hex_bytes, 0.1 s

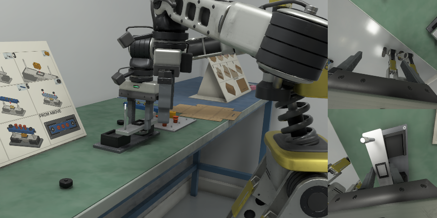R -52 270 1003, 1 100 0, -89 0 45, 40. L 13 164 730, 0 100 0, 8 0 100, 110. Base. Camera 331, 1 22 98, 100 -5 0

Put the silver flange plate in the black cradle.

7E583680F800800800FFF800800800800800800000800800800
